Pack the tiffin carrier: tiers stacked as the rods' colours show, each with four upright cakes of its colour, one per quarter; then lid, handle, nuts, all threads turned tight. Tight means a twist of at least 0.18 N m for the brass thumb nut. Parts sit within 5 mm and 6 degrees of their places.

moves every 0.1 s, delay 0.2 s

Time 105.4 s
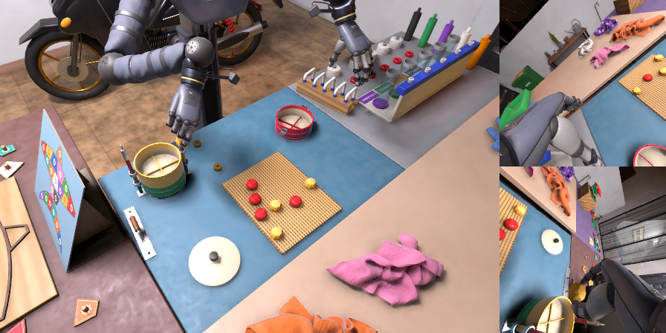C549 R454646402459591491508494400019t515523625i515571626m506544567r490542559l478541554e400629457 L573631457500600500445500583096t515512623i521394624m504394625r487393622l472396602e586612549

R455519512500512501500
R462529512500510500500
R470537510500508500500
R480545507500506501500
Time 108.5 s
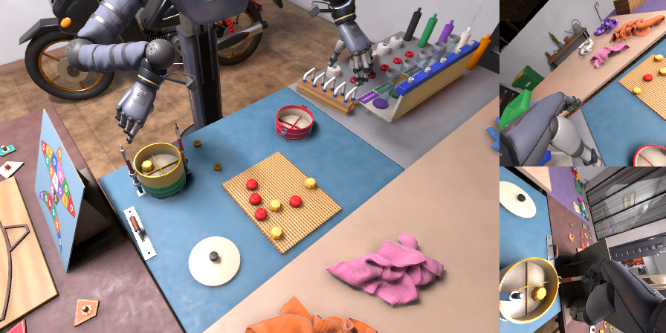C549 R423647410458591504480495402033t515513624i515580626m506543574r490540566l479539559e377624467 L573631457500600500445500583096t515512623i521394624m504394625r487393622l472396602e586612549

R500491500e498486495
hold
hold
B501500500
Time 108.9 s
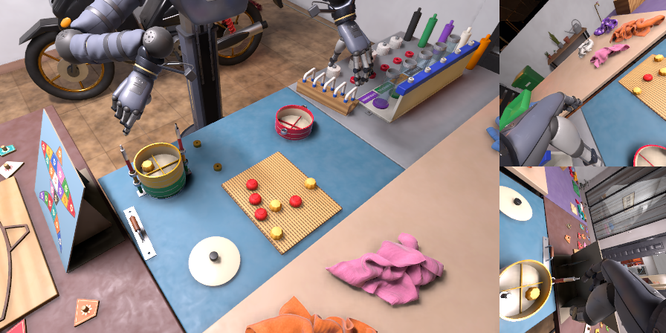C549 R423640410458590504480495402033t515513624i515580626m506543574r490540566l478539559e376615463 L573631457500600500445500583096t515512623i521394624m504394625r487393622l472396602e586612549

B510500500
B525500500
B539500501
B545500501
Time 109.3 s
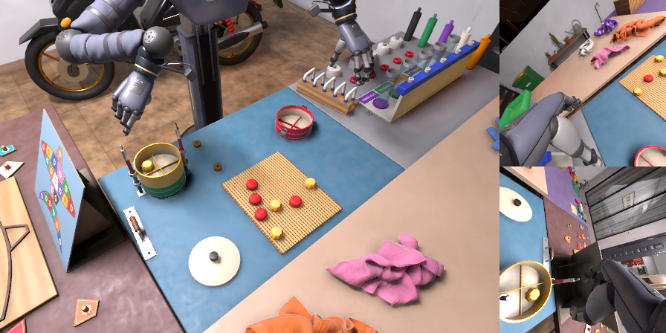C549 R423640408458591504479494402033t515513624i515580626m506543574r490540566l478539559e376615462 L574630456500600500445501583096t515512623i521394624m504394625r487393622l472396602e586612548

B542500501
B529500501
B512500501
hold
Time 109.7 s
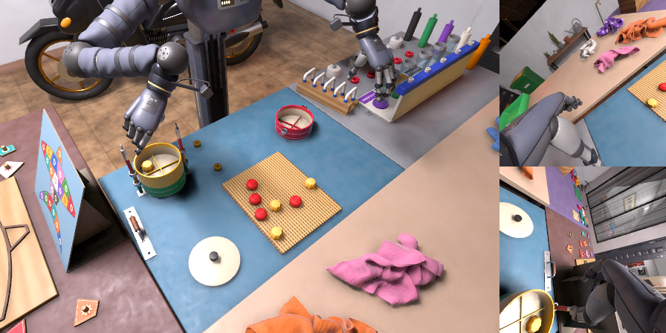C549 R435641391457590504480495402033t515513624i515580626m506543574r490540566l478539559e386615447 L586632439500600501445499583096t515512623i521394624m504394625r487393622l472396602e596612533

hold
hold
hold
hold
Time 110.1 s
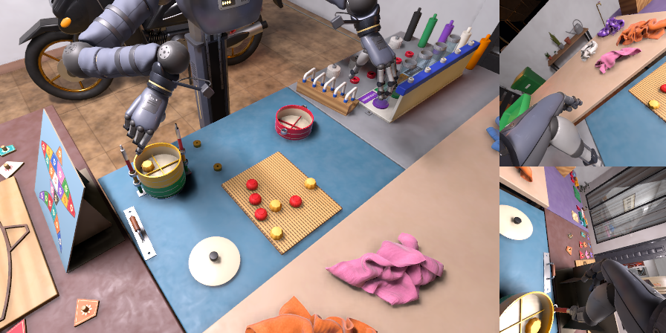C549 R434640393458591503480494402033t515513624i515580626m506543574r490540566l478539559e388615445 L585630440500600500444501583096t515512623i521394624m504394625r487393622l472396602e598612531

hold
hold
hold
hold
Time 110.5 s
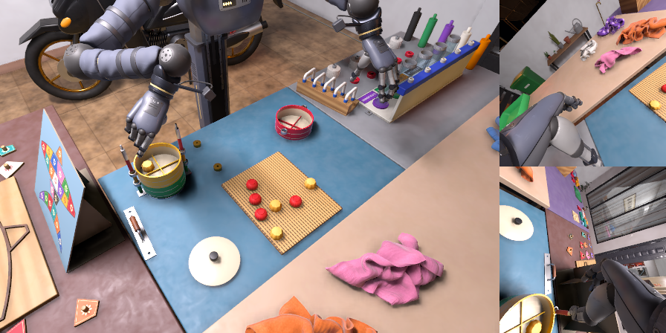C549 R435641391457590504480495402033t515513624i515580626m506543574r490540566l478539559e388615445 L586632438500600500444500583096t515512623i521394624m504394625r487393622l472396602e598612531

R509503495500501498500
R519506491499501495500
R528508489498501491500
R535510487498502489500
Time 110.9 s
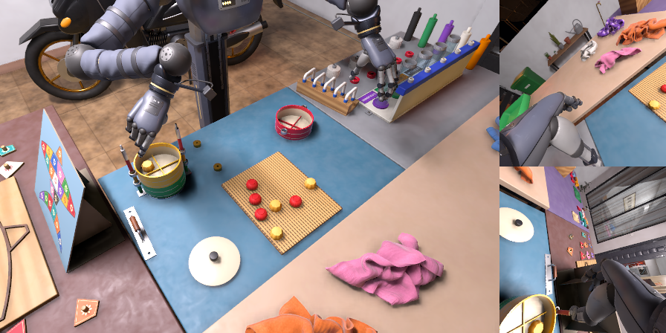C549 R438641390460591504479495402033t515513624i515580626m506543574r490540566l478539559e389616444 L586631439500600500445500583096t515512623i521394624m504394625r487393622l472396602e598612531

R540512484498503488500
R544515482497503487500
R546516481496503486500
R546516482496503486500
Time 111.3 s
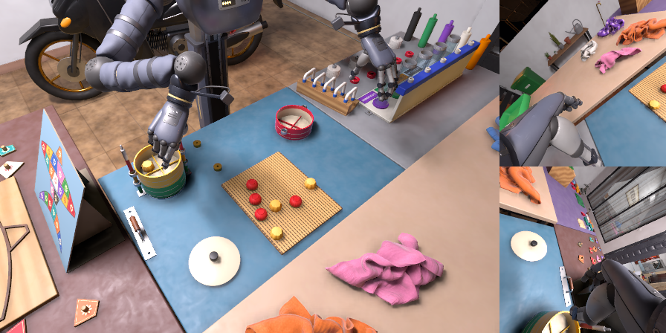C549 R454646384475597503475496403033t515513624i515580626m506543574r490540566l478539559e401623441 L586631439500600500445500583096t515512623i521394624m504394625r487393622l472396602e598612531

R545517482496503486500
R544518482496502486500e529511498
R544519482496502486500e528510499
R544520482496503486500e529511501
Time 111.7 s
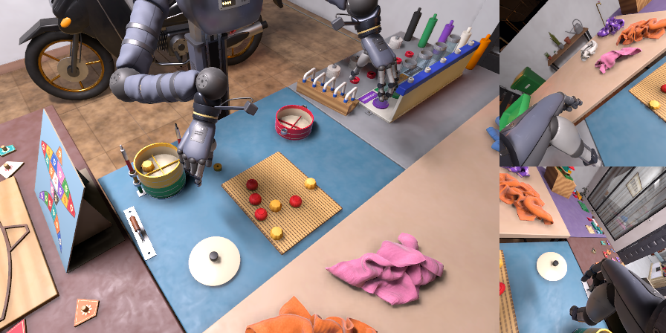C549 R475654376496600499470497405033t515513624i515580626m506543574r490540566l478539559e415631439 L586631439500600500445500583096t515512623i521394624m504394625r487393622l472396602e598612531

R543523483496503487500e530511503
R542523483495503487500e529510504
R542525483495503487500e529509505
R541528484495502487500
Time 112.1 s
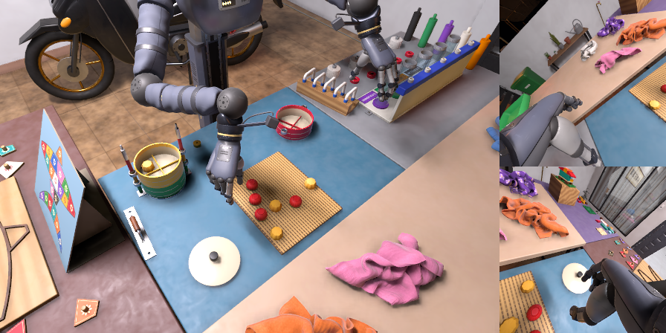C549 R494663369515599494466499406033t515513624i515580626m506543574r490540566l478539559e428635439 L586631439500600500445500583096t515512623i521394624m504394625r487393622l472396602e598612531

R538532485495502488500
R534535486496503490500
R527535489496502492500
R518533493497501494500
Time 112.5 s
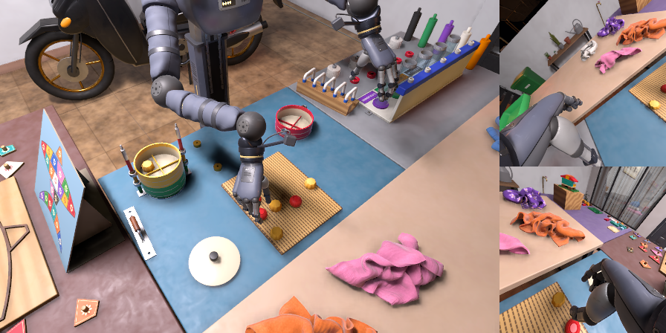C549 R512675362532594487462500407033t515513624i515580626m506543574r490540566l478539559e442638442 L586631439500600500445500583096t515512623i521394624m504394625r487393622l472396602e598612531

R508527496
R502519498
R499510499
R499505501
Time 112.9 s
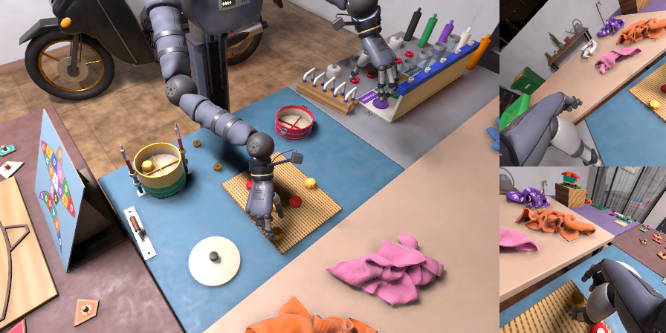C549 R520688359538591484461500408033t515513624i515580626m506543574r490540566l478539559e451640445 L586631439500600500445500583096t515512623i521394624m504394625r487393622l472396602e598612531

hold
R500500500
hold
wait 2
R500504501500500499500t500505500i500495500
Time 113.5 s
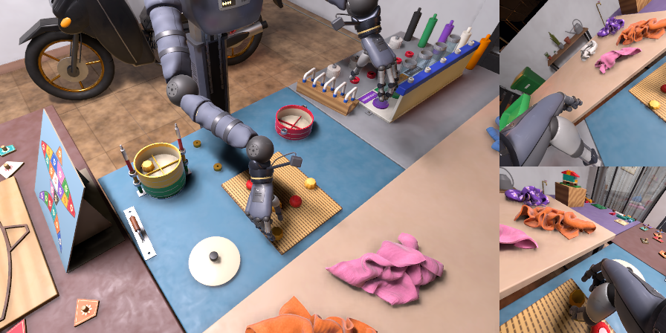C549 R520690359538591484461500408033t515513624i515580626m506543574r490540566l478539559e452640445 L586631439500600500445500583096t515512623i521394624m504394625r487393622l472396602e598612531

R500509501
R500513501t500505500i500495500
R500513500t500504500i500494500
R499511500499501500500t500504500i500494500
R499507500t500504500i500494500
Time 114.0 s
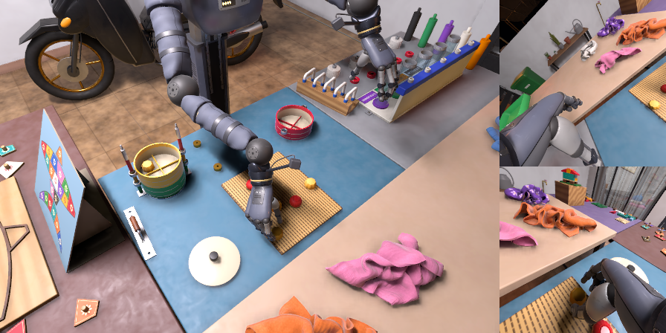C549 R520693359539591484461501408027t515518625i515576626m506543574r490540566l478539559e452641446 L586631439500600500445500583096t515512623i521394624m504394625r487393622l472396602e598612531

R500503501500500500500t500505500i500494500
R500501500t500501499i500497499
Rt501505499i501493498m500500498r500500498l500500499
Rm500500497r500500497l501500497
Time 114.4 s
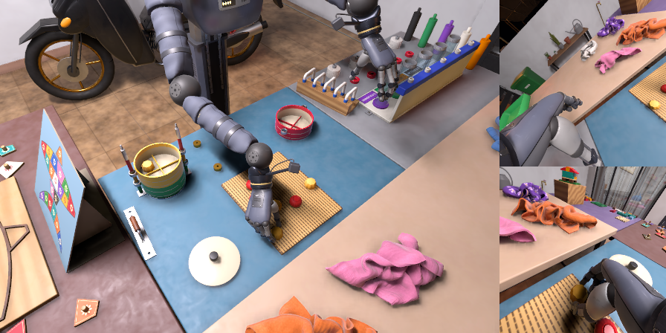C549 R520697359539590483461500408021t515521625i515570626m506543574r490540566l478539559e453641447 L586631439500600500445500583096t515512623i521394624m504394625r487393622l472396602e598612531

Rt500507499m500500497r500500497
Ri500495499m500500497r500500497l501501497
R500498501m500500497r500500497
R499489501m500500497l500501498
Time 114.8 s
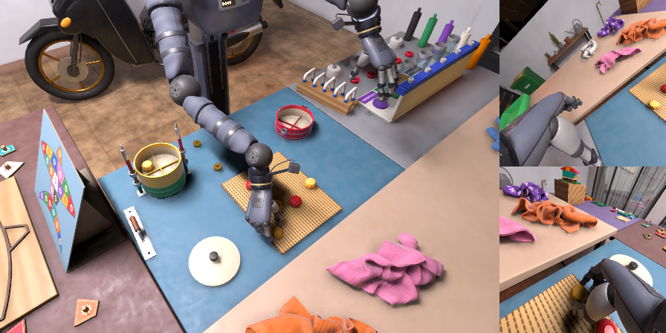C549 R520697359539591483461500408020t515521624i516569625m506543571r490540563l479539557e454641446 L586631439500600500445500583096t515512623i521394624m504394625r487393622l472396602e598612531

R497479500e488497495
R488471502500499500500m500501498r500501498l500501499
R477466504500498500500
R465466508500498500500
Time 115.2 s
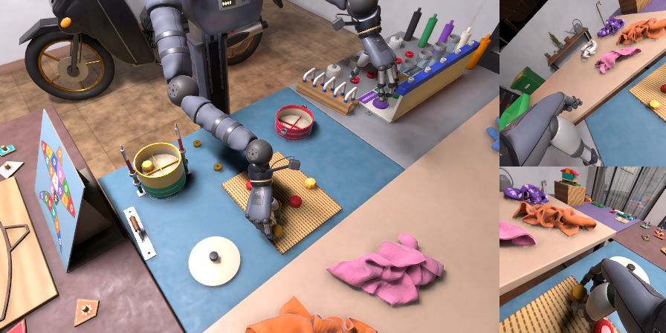C549 R519692359539591483460500408020t515521624i515569625m506543568r490540561l479540555e451641446 L586631439500600500445500583096t515512623i521394624m504394625r487393622l472396602e598612531

R459467510500497500500
R456470513500497500500
R455472514500497500500
R454474517501497500500
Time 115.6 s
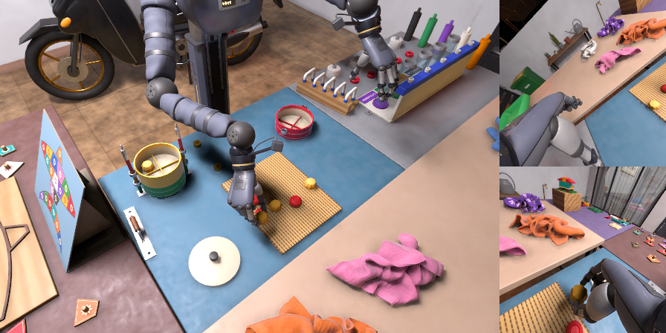C549 R506678362539591484463500407021t515521624i515569625m506544567r490541559l479541554e433642445 L586631439500600500445500583096t515512623i521394624m504394625r487393622l472396602e598612531

R454476519501496500500e446488508
R454478522500496500500e445484511
R454480524500497500500e445482515
R455482527501497500500e445478518
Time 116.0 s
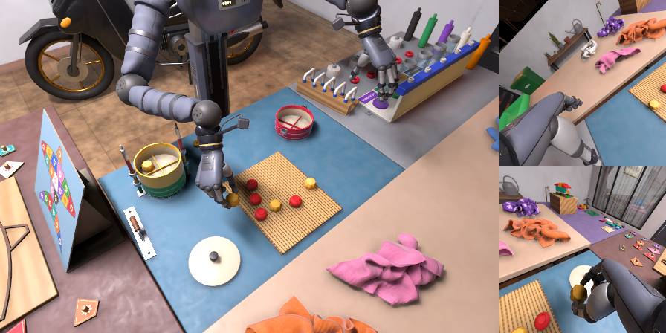C549 R486667369540591486468500405021t515521624i515569625m506544567r490541559l479541554e411640447 L586631439500600500445500583096t515512623i521394624m504394625r487393622l472396602e598612531

R456484529501496500500
R457487531501496499500
R459490532500497499500e445449524
R467494529500497500500e456447520
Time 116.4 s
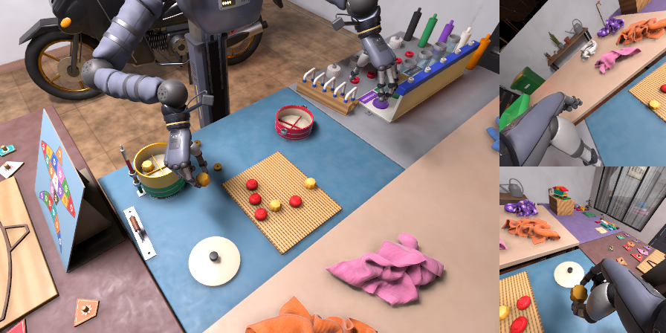C549 R467659380540591488472500404021t515521624i515569625m506544567r490541559l479541554e387630455 L586631439500600500445500583096t515512623i521394624m504394625r487393622l472396602e598612531

R476498525501497500500e472469521
R481501523501497500500e482500529
R479506524e487520539
R475514527500498500500
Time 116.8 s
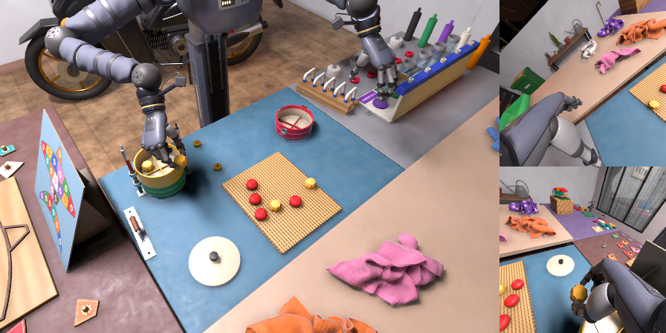C549 R452656393541590490477500403021t515521624i515569625m506544567r490541559l479541554e369612464 L586631439500600500445500583096t515512623i521394624m504394625r487393622l472396602e598612531

R476522526500498500500
R483532519
R492538510
R498541503e504513510
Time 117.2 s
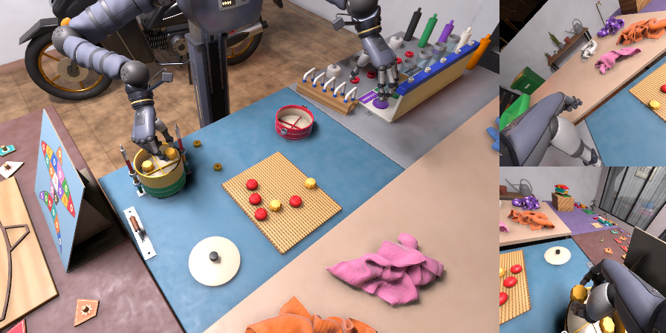C549 R443662404542590492480500402021t515521624i515569625m506544567r490541559l479541554e364621483 L586631439500600500445500583096t515512623i521394624m504394625r487393622l472396602e598612531

R500536500
R500527500
R500516501
R500508501
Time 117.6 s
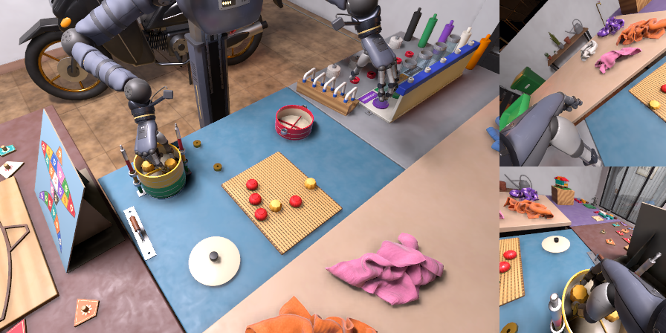C549 R441678406542590492480500402021t515521624i515569625m506544567r490541559l479541554e365627489 L586631439500600500445500583096t515512623i521394624m504394625r487393622l472396602e598612531

R500503500
hold
hold
hold
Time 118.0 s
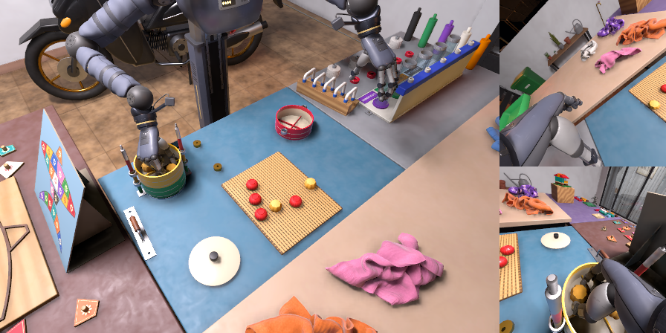C549 R441683406542590492480500402020t515521624i515569625m506544567r490541559l479541554e366630490 L586631439500600500445500583096t515512623i521394624m504394625r487393622l472396602e598612531

Rt500503500i501497500
R500500500t500501500i500499500
R500499500t500499500i500501500
R500498500t500497500i500503500
R500490500t500496500i500504500
R500480500t500493500i500508500m500500502r500500501l500499501
R500470500t500495500i500507500m500499504r500499504l500498503
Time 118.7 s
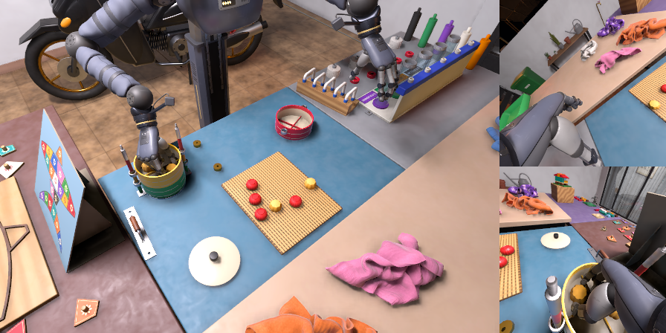C549 R441682406542590492480500402024t515519624i515572625m506544567r490541559l479541554e366630490 L586631439500600500445500583096t515512623i521394624m504394625r487393622l472396602e598612531

R501464499500499500500i500505500m500499505r500499504l500499504e492482491
R503465496500498501500m500500505r500500504l500499504e494481485
R508472491500498503500i500501500r500500502l500500502e498482477
R517480481501495506500m500500502r500500502e504475457
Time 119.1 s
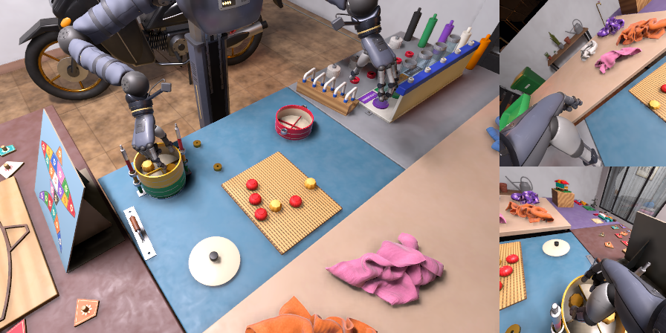C549 R441669406542591492481500402033t515514624i515579625m506543571r490540563l478539557e364624488 L586631439500600500445500583096t515512623i521394624m504394625r487393622l472396602e598612531

R524487472501493508500l501500501e510464442
R522493473501493508500e512461447
R516497480500495507500e513479465
R513498485500496506500e514504479
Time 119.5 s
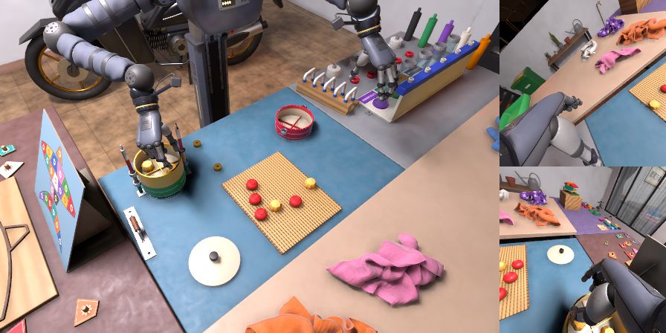C549 R448661397534594496489499401033t515513624i515580625m506544574r490540565l479539559e365613471 L586631439500600500444500583096t515512623i521394624m504394625r487393622l472396602e598612531

R514498486500496505500e518523486
R517499485500495505500e523534488
R527502479499493508500e537544482
R538505474499490512500e551542473
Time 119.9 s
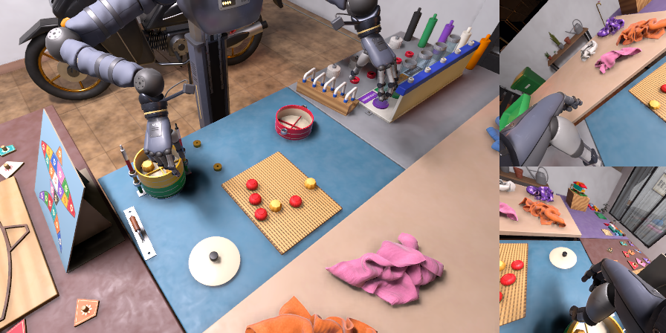C549 R454661391525597498495499400033t515513624i515580625m506543574r490540566l479539560e372612459 L586631439500600500445500583096t515512623i521394624m504394625r487393622l472396602e598612531

R546506474499488514500
R548507478498488514500
R548509483496488514500
R548510488495488514500
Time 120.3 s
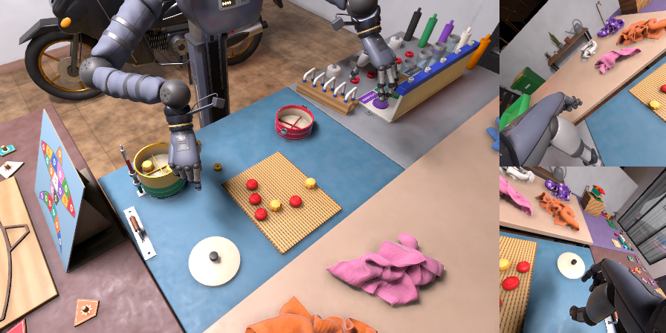C549 R470663381508600500511499401033t515513624i515580625m506543574r490540566l479539560e392628449 L586631439500600500445500583096t515512623i521394624m504394625r487393622l472396602e598612531

R549513493495489514500
R551516497495489513500
R552518502494489513500
R551520506494489512500
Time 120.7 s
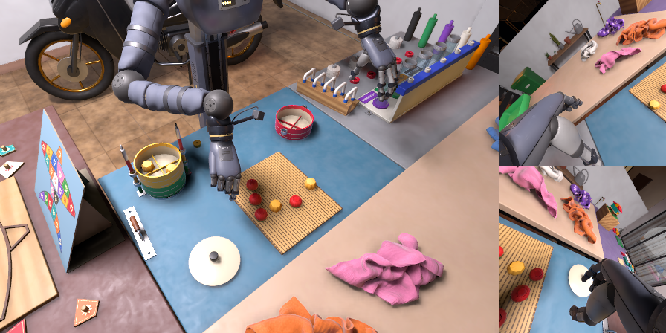C549 R490669376487599493528497404033t515513624i515580625m506543574r490540566l479539560e416633441 L586631439500600500444500583096t515512623i521394624m504394625r487393622l472396602e598612531

R549522510494489511500
R546524512494490510500
R538526512495492508500
R529527510496494506500e527504507
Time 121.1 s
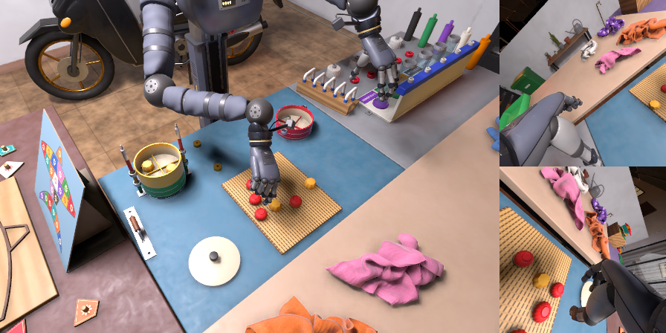C549 R511678379472594481544496411033t515513624i515580625m506543574r490540566l479539560e437636440 L586631439500600500444500583096t515512623i521394624m504394625r487393622l472396602e598612531

R516523506497496503500e516503505
R506518503
R500512501
R500505500
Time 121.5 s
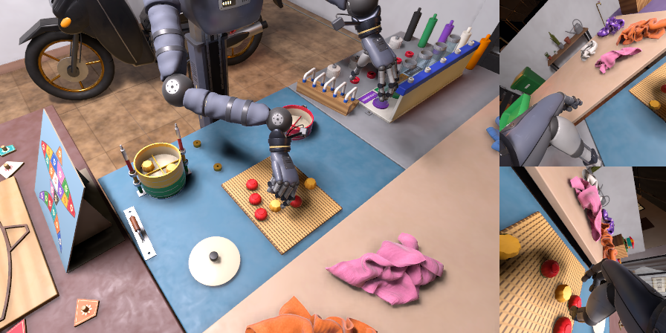C549 R522688382466590474552495414033t515513624i515580625m506543574r490540566l479539560e449638443 L586631439500600500445500583096t515512623i521394624m504394625r487393622l472396602e598612531

R500501500
hold
hold
hold
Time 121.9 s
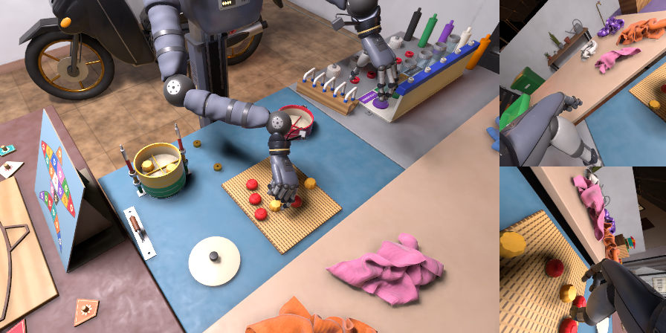C549 R522690382466591474552495415033t515513624i515580625m506543574r490540566l479539560e450639444 L586631439500600500445500583096t515512623i521394624m504394625r487393622l472396602e598612531

hold
R499504500t500504500i500497500
R499509500t500505500i500495500
R500512501t500505500i500495500
R500512501t500504500i500495500
R500511500t500504500i500495500
